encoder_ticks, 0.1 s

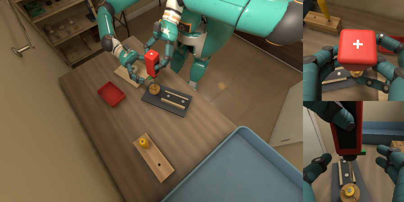R joints 59 57 -47 102 139 -37 22, 485 -16 205, 9 98 -18, 100 -9 1, 78, tips 0 -47 146, 12 47 147, -12 47 147. L joints 111 45 -72 120 -117 93 4, 477 10 271, 70 -4 -72, -8 -100 -2, 36, tips 0 31 145, 12 -22 146, -12 -22 146. Torso joints 471. Base. Camera 772 230 675, -34 -30 -89, -55 83 -7
2721,2701,1514,3207,3624,1625,2296,78,0,-47,146,12,47,147,-12,47,147,3316,2556,1227,3418,721,3106,2098,36,0,31,145,12,-22,146,-12,-22,146,471,0,0,2048

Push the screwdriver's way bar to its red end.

2675,2738,1553,3230,3645,1598,2276,79,0,-49,146,12,48,147,-12,48,147,3316,2556,1228,3418,723,3106,2098,21,0,5,136,12,-2,139,-12,-2,138,471,0,0,2048
